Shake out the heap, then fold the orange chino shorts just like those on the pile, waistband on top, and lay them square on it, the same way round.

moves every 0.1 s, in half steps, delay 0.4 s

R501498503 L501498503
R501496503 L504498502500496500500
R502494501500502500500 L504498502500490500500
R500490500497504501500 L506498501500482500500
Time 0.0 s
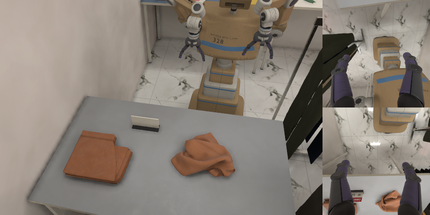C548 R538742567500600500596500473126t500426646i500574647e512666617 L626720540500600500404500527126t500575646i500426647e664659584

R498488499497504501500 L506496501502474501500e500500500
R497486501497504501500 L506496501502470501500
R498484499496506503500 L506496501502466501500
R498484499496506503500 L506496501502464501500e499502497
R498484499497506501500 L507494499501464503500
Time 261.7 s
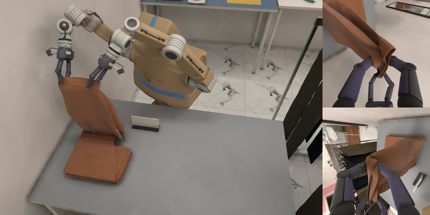C548 R385687460493573432515568572001t500475646i500493643e401665552 L417688453440564452485432428001t500526646i500508642e509665485

hold
L504498500
hold
hold
R504498500
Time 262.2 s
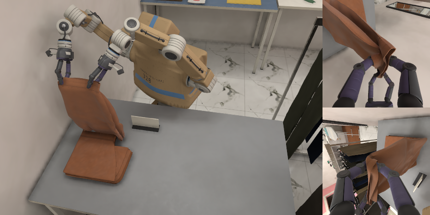C548 R385688459493573432515568572001t500475646i500493643e401666552 L417688452440564452485432428001t500526646i500508642e509665485

hold
hold
Rt500521492i500478484
Rt500515495i500485491
Rt500511496i500489494
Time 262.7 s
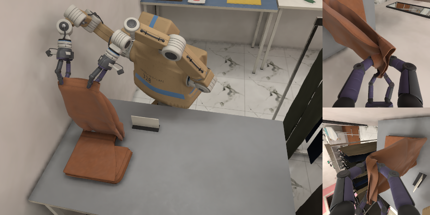C548 R385688459493573432515568572001t500475646i500493643e401666552 L417689452440564452485432428001t500526646i500508642e509665485

hold
Rt500512496
hold
hold
hold
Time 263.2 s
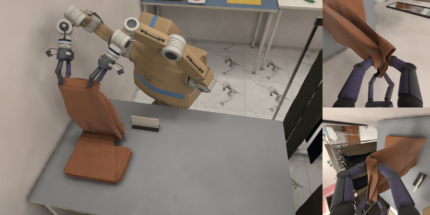C548 R385688459493573432515568572002t500475646i500493643e401666552 L417689452440564452485432428001t500526646i500508642e509665485

hold
hold
hold
hold
R501500494497500501500 L504498493497500501500
R499502484 L502502483
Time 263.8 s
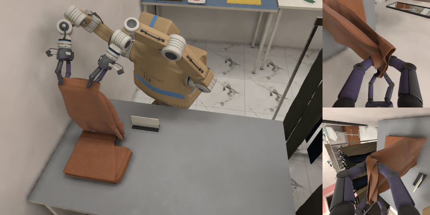C548 R385688459493573432515568572002t500474646i500493643e401666552 L417689452440564452485432428001t500526646i500508642e509665485

R498504474495500502500 L499504472495500502500
R496506464492500503500 L497506462492498503500
R493508461490500502500 L496508460492498503500
R493510458490500502500t500515495i500485491 L497510458492500503500
R494510456490500502500t500518494i500482488 L497510458490500502500
R494510456489500503500t500521492i500479485 L496508455489498503500
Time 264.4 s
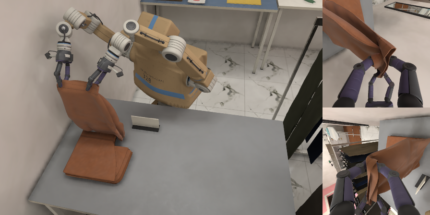C548 R384689455493571430514570570002t500474646i500493643e401667550 L416690448440563450485430430001t500526646i500508642e509665483

R493510458489500503500t500524491i500476482 L496510455489498503500
R493510458489500503500t500526489i500473478 L496510455489500503500
R494510456490500502500t500527488i500472477 L496510455489500503500
R494510456487500502500 L496510455489498503500
R494512456487500502500 L496512455489498503500
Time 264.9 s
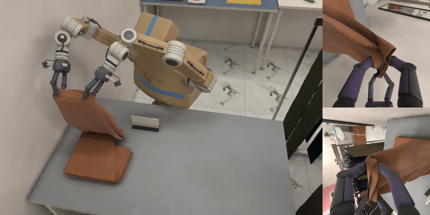C548 R382692443492565425513576564002t500475646i500493643e398671545 L414693437440557445487424436001t500526646i500508642e508667477

R492512460487500502500 L497510458487500502500
R493512458487500502500 L497512458487500502500
R493512458487500502500 L497512458489498503500
R493512461487500502500 L497512458489498503500
R494510463489500503500 L497510462489500503500
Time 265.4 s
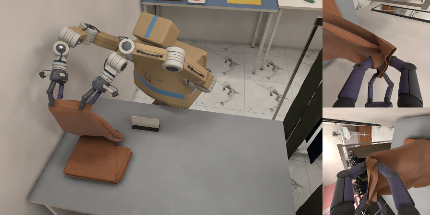C548 R379696432492558419511581557001t500475646i500493643e397676539 L411696425439551440489419443001t500526646i500508642e508670470

R497508471492500503500 L500508470492500503500
R498504478493500501500 L502504479494500503500
R498500490495502502500 L503500490
L504498497497500501500
hold
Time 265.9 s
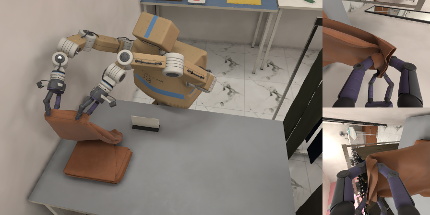C548 R377699421491551414509586550001t500475646i500493643e396682534 L409700415438544435490414451001t500526646i500508642e507673465

hold
hold
hold
hold
hold
hold
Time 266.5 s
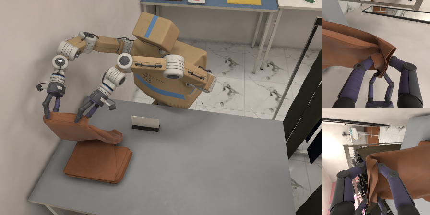C548 R377700418490548413509587548001t500475646i500493643e396683532 L409701412438542434491413452001t500526646i500508642e507674463

hold
R503498499497500501500 L507494495497500501500
R505498494496502500500 L506492488
R506498488493504501500 L508492480495502502500
R507498483492504503500 L508490475492504503500
R508498480490504502500 L510490472489504503500
R508498477490506502500 L509488469489504503500
R508498477489506503500 L509490469489504503500
R506498476489504503500 L509490469489504503500
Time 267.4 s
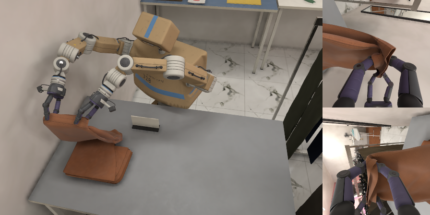C548 R377700416489546412509589545001t500475646i500493642e395684531 L409700409437540434490411455001t500526646i500508642e508674462

R506500476489504503500 L508490468489504503500
R506500476489504503500 L508490468488504505500
R506498476489504503500 L508492471489502503500
R505498478490502502500 L509494473489502503500
R503498481492502503500 L508492477492502503500
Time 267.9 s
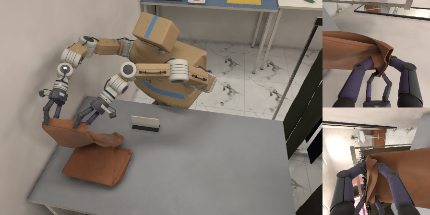C548 R378700409485538409509593537001t500475646i500493642e396687528 L410699401434533433491408463001t500526646i500508642e511675457

R501498489492502503500 L507494483494502503500
R502498496
L504494500
hold
hold
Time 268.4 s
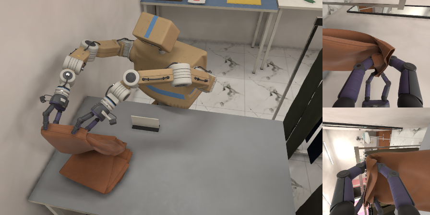C548 R379700403482530406508595529001t500475646i500493642e399691524 L411698394431527432492405471001t500526646i500508642e514676452

L504494502
hold
hold
hold
hold
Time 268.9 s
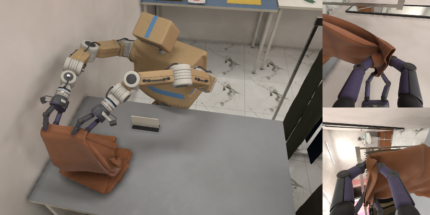C548 R379700402482529406507596528001t500475646i500493642e399692523 L411698393431526432492404472001t500526646i500508642e515677451

hold
hold
hold
hold
hold
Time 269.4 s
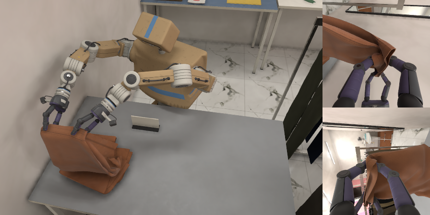C548 R379700402482529406507596528001t500475646i500493642e399692523 L411698393431526432492404472001t500526646i500508642e514677451

hold
hold
hold
hold
hold
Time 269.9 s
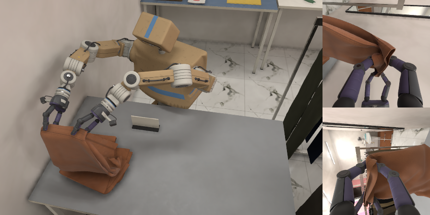C548 R379700402482529406507596528001t500475646i500493642e399692523 L411698393431526432492404472001t500526646i500508642e514677451

hold
hold
R500496504 L505492503
R501486507 L506482505e495496509
R502470513 L506468510497500501500
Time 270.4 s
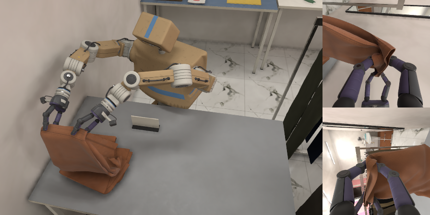C548 R379700402482529406507596528001t500475646i500493642e399692523 L411698393431526432492404472001t500526646i500508642e514677451

R506454519497500501500 L510452516495500502500
R508442524495500502500 L512440520495500502500
R510438528495502502500 L515436523495500502500
R511436531495502502500 L516436526495500502500
R514442534493500501500 L517442529495498502500
R515450537 L517448532495500502500
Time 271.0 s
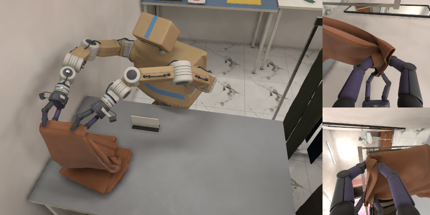C548 R380694404482528406507596527001t500475646i500493642e400689524 L412692395431524432493404474001t500526646i500508642e515675454

R517454541498502499500 L519456532
R521458542501504498500 L523460534500504500500
R527462543502506496500 L529464535503506499500
R530466547504506497500 L531466536504508497500
R534466551504506497500 L534468538504508497500
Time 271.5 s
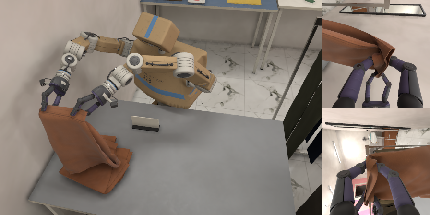C548 R383680411481523405506597522001t500475646i500493642e398683530 L415678402431521431493403478001t500526646i500508642e518669459

R538468553505504496500 L535470541504506497500
R540472557505504496500 L539474543504506497500
R544476559505504496500 L542476544505506498500e538488497
R544482559505506498500 L542482544505506498500e535494489
R543486556504506497500 L540486541504506497500e532498485
